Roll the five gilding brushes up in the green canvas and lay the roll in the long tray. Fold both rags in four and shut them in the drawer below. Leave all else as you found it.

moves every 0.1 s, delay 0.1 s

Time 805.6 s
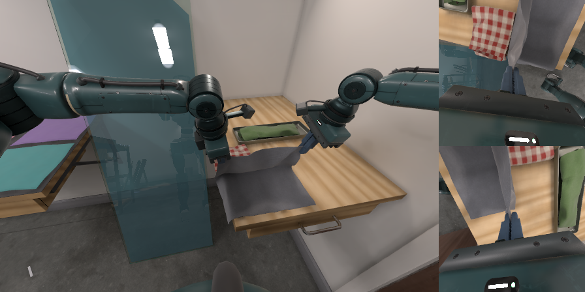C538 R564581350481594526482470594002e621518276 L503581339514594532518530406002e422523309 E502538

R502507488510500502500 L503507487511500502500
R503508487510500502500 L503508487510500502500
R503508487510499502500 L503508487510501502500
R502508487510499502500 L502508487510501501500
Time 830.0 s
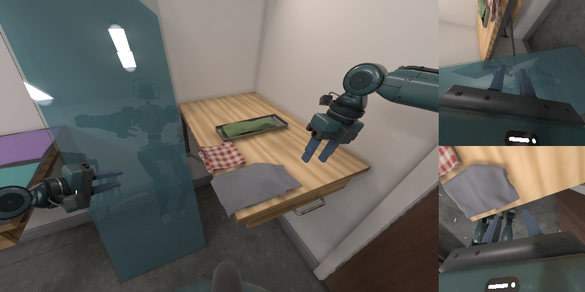C538 R567579340483598497597517519046e620525280 L426597339550547572473588461028e368543237 E502538

B495534448
B495536447
B495538444
B495539442
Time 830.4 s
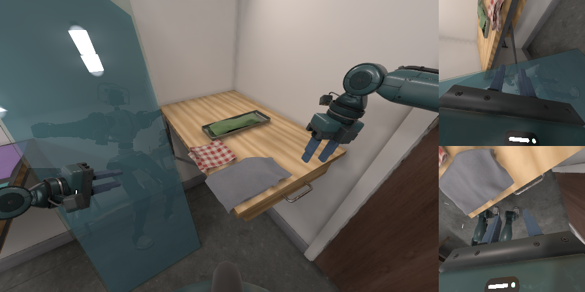C538 R567579340483598497597517519046e620525280 L426597339550547572473588461028e368543237 E502538

B495540441
B495541439
B495541439
B494541437
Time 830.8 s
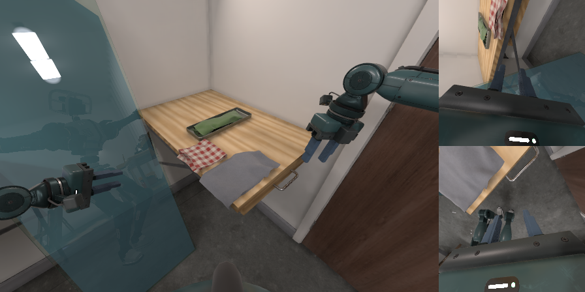C538 R567579340483598497597517519046e620525280 L426597339550547572473588461028e368543237 E502538

B494542437
B495541439
B495541440
B495540440
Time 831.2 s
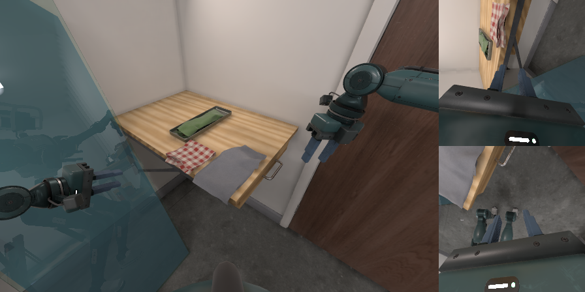C538 R567579340483598497597517519046e620525280 L426597339550547572473588461028e368543237 E502538

B495540440
B495539441
B495538444
B495536447
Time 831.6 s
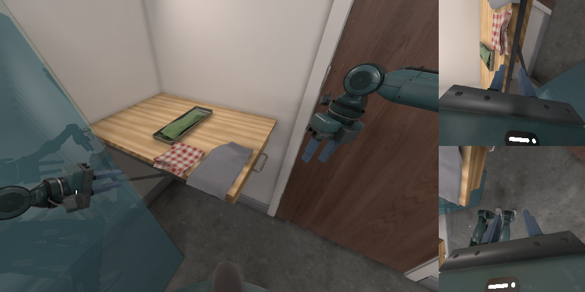C538 R567579340483598497597517519046e620525280 L426597339550547572473588461028e368543237 E502538

B495534449
B495532451
B495530455
B496528458
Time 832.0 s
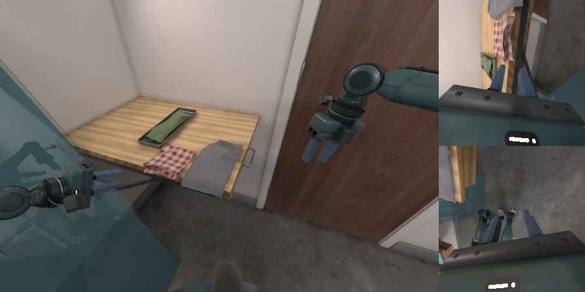C538 R567579340483598497597517519046e620525280 L426597339550547572473588461028e368543237 E502538

B496526462
B497524465
B497521469
B497518473
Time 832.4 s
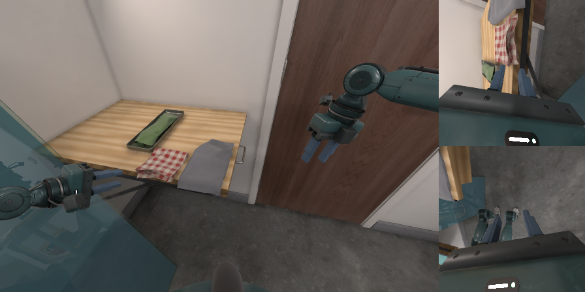C538 R567579340483598497597517519046e620525280 L426597339550547572473588461028e368543237 E502538

B497515477
B498512481
B499509486
B499506491
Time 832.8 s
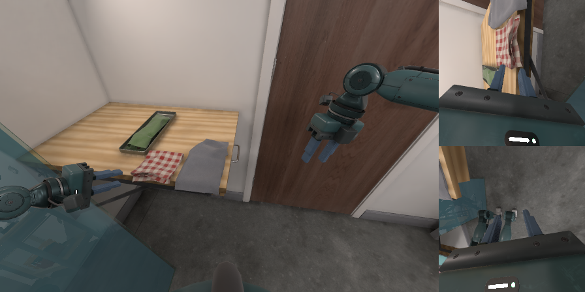C538 R567579340483598497597517519046e620525280 L426597339550547572473588461028e368543237 E502538

hold
hold
hold
hold
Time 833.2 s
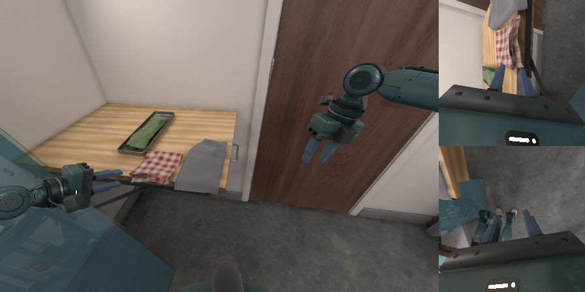C538 R567579340483598497597517519046e620525280 L426597339550547572473588461028e368543237 E502538

hold
R497502499503498499500 L502501498499499501500
R495504497505496497500 L505501497498497501503
R492506496508494496500 L508502495496497501500
R490507496510493495497 L508502495496495501500
